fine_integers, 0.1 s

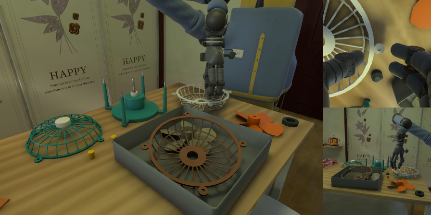R 562 -29 97, 7 6 -100, 78 62 9, 38, tips 0 -31 177, 15 29 178, -15 29 178. Base. Camera 1295 236 384, -75 -51 -43, -56 83 -1
56248,-2910,9740,13550,27898,1288,3750,0,-3066,17655,1517,2923,17811,-1517,2946,17804,0,0,0

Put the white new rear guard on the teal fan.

56140,-2891,8936,13515,27930,1289,3798,0,-3097,17663,1517,2951,17773,-1517,2947,17763,-4,0,3
